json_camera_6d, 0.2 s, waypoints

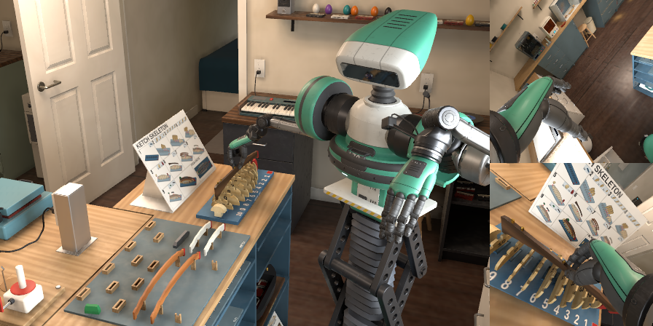R -29 11 2238, -1 91 41, -96 -13 26, 4, tips 15 40 124, 21 60 126, 3 57 125, -10 40 64, -21 39 58. L 313 120 1147, 1 91 42, 65 -33 69, 96, tips 15 12 123, 21 -106 124, 4 -106 125, -12 -107 122, -28 -104 102. Base. Camera 1074, -1 -91 -42
{"right": {"position": [-0.029, 0.011, 2.238], "rotation": [-0.295, 0.384, -0.875, -0.955, -0.132, 0.264], "gripper": 0.004, "thumb": [0.015, 0.040, 0.124], "index": [0.021, 0.060, 0.126], "middle": [0.003, 0.057, 0.125], "ring": [-0.010, 0.040, 0.064], "little": [-0.021, 0.039, 0.058]}, "left": {"position": [0.313, 0.120, 1.147], "rotation": [-0.761, -0.263, 0.593, 0.649, -0.326, 0.688], "gripper": 0.096, "thumb": [0.015, 0.012, 0.123], "index": [0.021, -0.106, 0.124], "middle": [0.004, -0.106, 0.125], "ring": [-0.012, -0.107, 0.122], "little": [-0.028, -0.104, 0.102]}, "base": [0.000, 0.000, 0.000]}

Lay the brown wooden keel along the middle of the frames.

{"right": {"position": [-0.028, 0.016, 2.240], "rotation": [-0.224, 0.356, -0.907, -0.973, -0.140, 0.186], "gripper": 0.000, "thumb": [0.015, 0.048, 0.122], "index": [0.021, 0.057, 0.125], "middle": [0.004, 0.053, 0.122], "ring": [-0.010, 0.040, 0.063], "little": [-0.021, 0.039, 0.058]}, "left": {"position": [0.314, 0.120, 1.147], "rotation": [-0.761, -0.263, 0.593, 0.649, -0.326, 0.688], "gripper": 0.096, "thumb": [0.015, 0.012, 0.123], "index": [0.021, -0.106, 0.124], "middle": [0.004, -0.106, 0.125], "ring": [-0.012, -0.107, 0.122], "little": [-0.028, -0.104, 0.102]}, "base": [0.000, 0.000, 0.000]}
